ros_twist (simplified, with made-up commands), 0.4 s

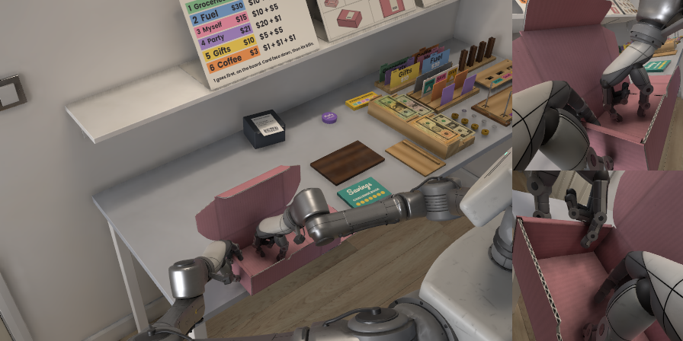R 649 23 18, -2 1 -100, 84 55 -1, 19, tips 15 26 134, 17 74 134, 7 47 80, -11 44 71. L 643 135 53, -5 -49 -87, -71 63 -31, 25, tips 14 -22 134, 16 -80 136, 7 -47 80, -11 -44 71. Base. Camera -199 664 1198, 63 -45 -63, -60 -80 -3

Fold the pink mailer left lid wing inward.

right_twist: {linear: {x: 0.002, y: -0.001, z: -0.008}, angular: {x: 0.00, y: 0.00, z: 0.00}}
right_gripper: {position: 0.000}
right_thumb: {thumb_x: 0.004, thumb_y: 0.045, thumb_z: -0.011}
right_index: {index_x: 0.006, index_y: -0.039, index_z: -0.010}
right_middle: {middle_x: 0.002, middle_y: 0.000, middle_z: -0.009}
right_ring: {ring_x: 0.000, ring_y: 0.000, ring_z: -0.007}
left_twist: {linear: {x: 0.001, y: 0.000, z: -0.001}, angular: {x: 0.00, y: 0.00, z: 0.00}}
left_gripper: {position: 0.024}
left_thumb: {thumb_x: 0.000, thumb_y: 0.000, thumb_z: 0.000}
left_index: {index_x: 0.000, index_y: 0.000, index_z: 0.000}
left_middle: {middle_x: 0.000, middle_y: 0.000, middle_z: 0.000}
left_ring: {ring_x: 0.000, ring_y: 0.000, ring_z: 0.000}
cmd_vel: {linear: {x: 0.000, y: 0.000}, angular: {z: 0.000}}
